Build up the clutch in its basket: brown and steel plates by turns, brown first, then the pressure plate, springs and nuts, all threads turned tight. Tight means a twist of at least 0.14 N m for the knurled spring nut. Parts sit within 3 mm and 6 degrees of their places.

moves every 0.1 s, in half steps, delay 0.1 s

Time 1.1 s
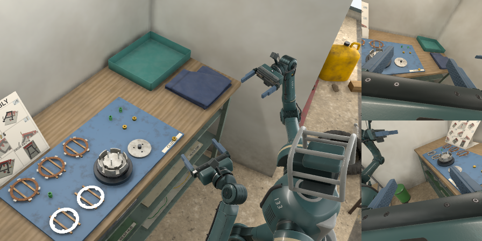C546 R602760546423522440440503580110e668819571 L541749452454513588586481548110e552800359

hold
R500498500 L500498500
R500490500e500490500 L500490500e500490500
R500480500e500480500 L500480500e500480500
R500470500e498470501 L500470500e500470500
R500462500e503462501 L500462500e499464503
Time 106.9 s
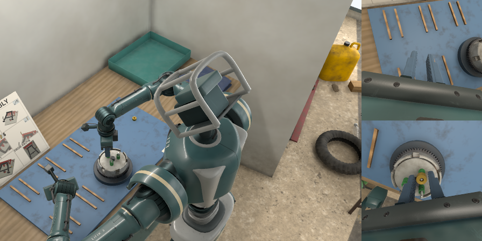C546 R456823501499600500485500599026e516759546 L415814450468576557587500550021e448757348

R500500500500508500483
R500500500500522500500
R500500500500556500500
R500500500500592500500e499504498
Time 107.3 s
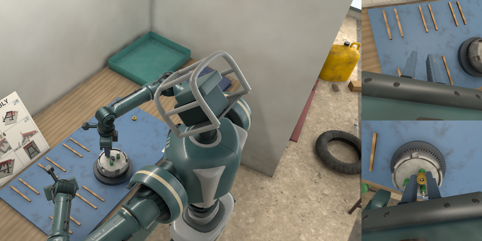C546 R456823501499600500497500600019e516759546 L415814450468576557587500550021e448757348

R500500500500610500500
R500500500500612500500
R500500500500614500500
R500500500500614500500
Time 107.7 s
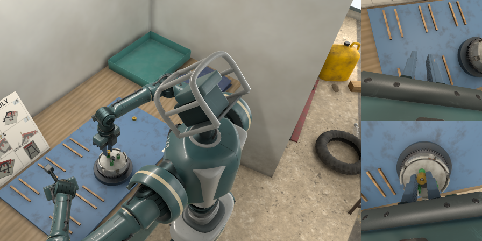C546 R456823501500600500568500574019e517761546 L415814450468576557587500550021e448757348

R500500500500614500500
R500500500500612500500e501510497
R499500498500612500500
R499500498500614500500
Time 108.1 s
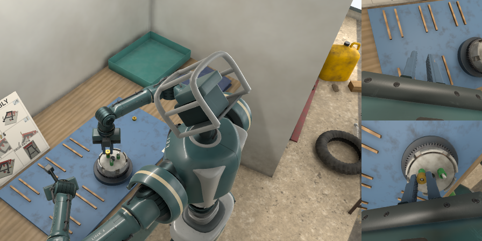C546 R456823501500600500600500500019e517764545 L415814450468576557587500550021e448757348

R499500498498614501500
R499500498501612502500
R499502498501612502500e502512496
R499502498500612500500
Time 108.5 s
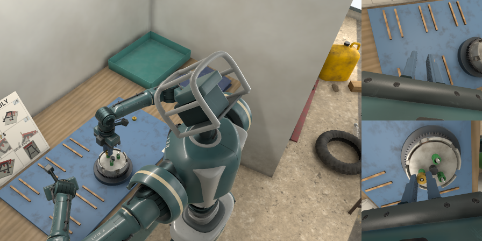C546 R456823501500600501568501427019e518768545 L415814450468576557587500550021e448757348

R497502499498614501500
R497502499498612501500
R497502499501614502500
R497502499501614502500e504518495
